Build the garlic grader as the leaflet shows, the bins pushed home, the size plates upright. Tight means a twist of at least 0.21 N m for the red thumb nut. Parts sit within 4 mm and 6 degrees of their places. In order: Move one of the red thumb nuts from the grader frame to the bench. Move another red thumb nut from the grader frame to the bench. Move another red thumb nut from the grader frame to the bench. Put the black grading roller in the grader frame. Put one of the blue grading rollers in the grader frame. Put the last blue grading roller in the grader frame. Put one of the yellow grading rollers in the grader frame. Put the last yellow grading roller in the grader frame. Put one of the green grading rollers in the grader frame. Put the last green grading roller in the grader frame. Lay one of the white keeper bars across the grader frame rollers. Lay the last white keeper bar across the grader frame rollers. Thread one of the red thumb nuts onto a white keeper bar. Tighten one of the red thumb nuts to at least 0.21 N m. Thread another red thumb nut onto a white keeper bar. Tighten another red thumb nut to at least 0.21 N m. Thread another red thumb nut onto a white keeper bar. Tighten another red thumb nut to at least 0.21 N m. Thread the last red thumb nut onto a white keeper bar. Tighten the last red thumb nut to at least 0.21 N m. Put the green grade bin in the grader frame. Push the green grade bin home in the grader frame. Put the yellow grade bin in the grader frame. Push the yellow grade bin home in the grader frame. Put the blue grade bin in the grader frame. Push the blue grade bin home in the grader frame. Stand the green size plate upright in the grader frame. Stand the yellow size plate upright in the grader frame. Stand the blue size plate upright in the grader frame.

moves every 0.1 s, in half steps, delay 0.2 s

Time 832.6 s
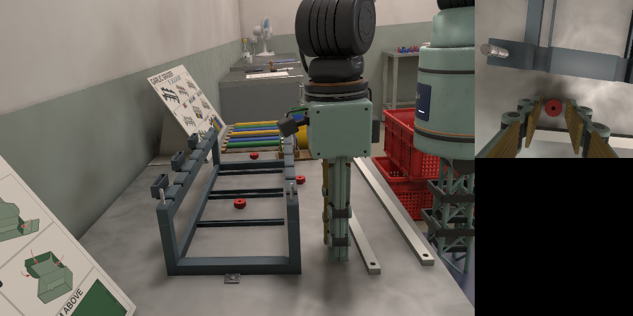C519 R535581386500600500511500599040e584407445

hold
R500478500
R500454500
R500424500
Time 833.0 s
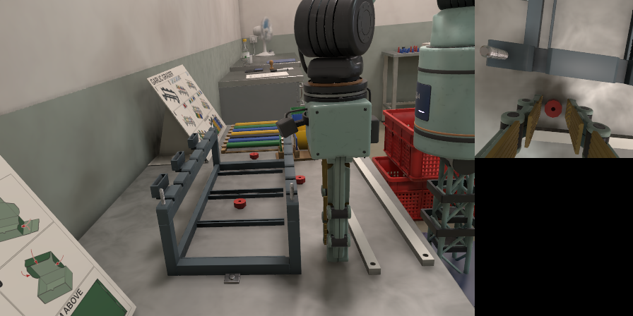C519 R534581386500600500511500599040e583408445

R500408500
R499396503
R496394508
R480406524502504499500
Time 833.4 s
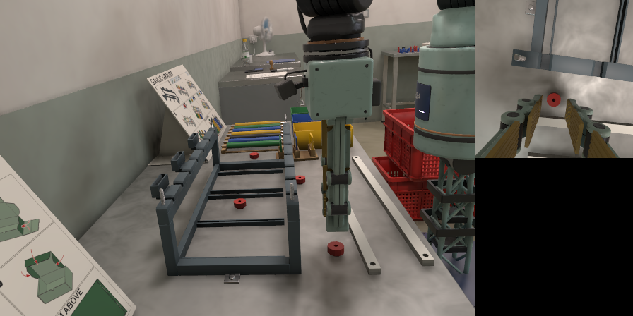C519 R534565386499600499511501599040e587398449

R462422543502508499500
R446450566501510497500
R437476578501510497500
R433500583502512499500
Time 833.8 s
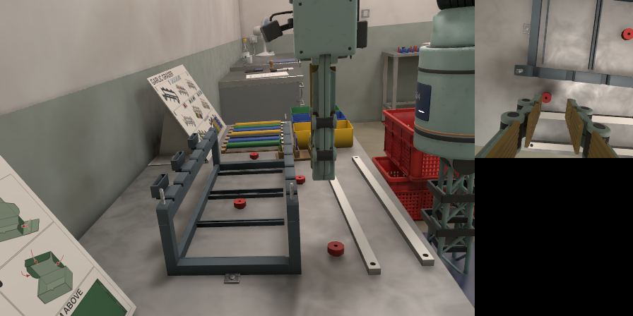C519 R529546392499600499514501599040e589385458

R433510583502512499500
R435518582503512501500
R435526582503512501500
R435532579503512501500
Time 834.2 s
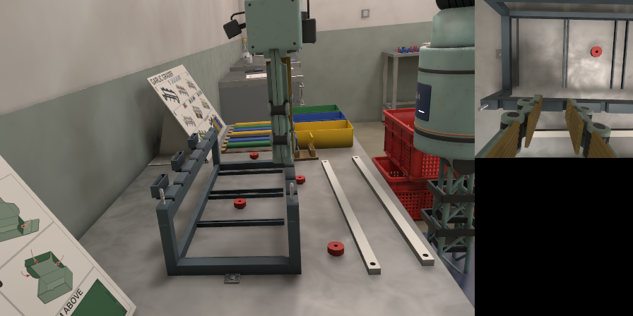C519 R515546410500600499523501597040e581382469

R437540578501512502500
R442550571501512502500
R451562566501510502500
R460566547501506502500
